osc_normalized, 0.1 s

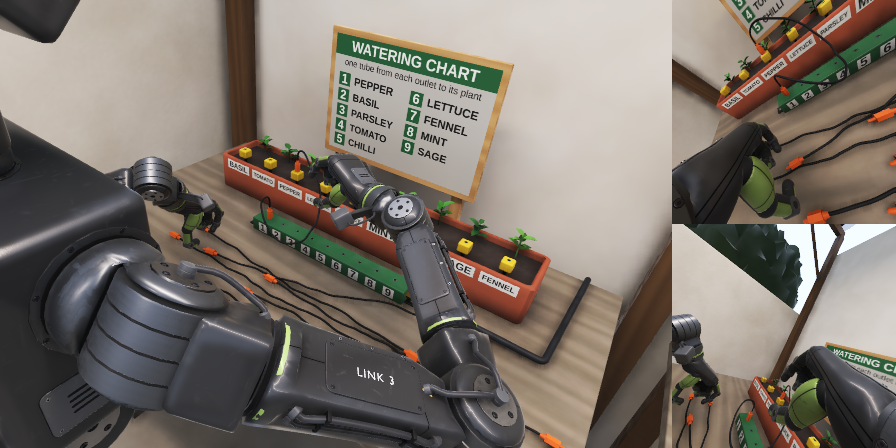R 494 -40 254, 15 75 -64, 36 56 74, 22, tips 15 21 125, 15 72 126, 7 43 74, -10 40 66, -21 39 60. L 423 205 53, 0 1 -100, -98 -20 0, 26, tips 16 -18 106, 16 -76 107, 7 -44 74, -10 -40 66, -22 -39 59. Base. Camera -97 -470 664, 70 45 -56, 58 -81 8

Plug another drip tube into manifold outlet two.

[0.000, 0.000, 0.000, 0.000, 0.000, 0.000, 0.55, 0.000, 0.000, 0.000, 0.000, 0.000, 0.000, 0.000, 0.000, 0.000, 0.000, 0.000, 0.000, 0.000, 0.000, 0.000, -0.002, 0.002, -0.019, 0.000, 0.000, 0.000, 0.45, 0.000, 0.000, 0.000, 0.000, 0.000, 0.000, 0.000, 0.000, 0.000, 0.000, 0.000, 0.000, 0.000, 0.000, 0.000, 0.000, 0.000, 0.000]
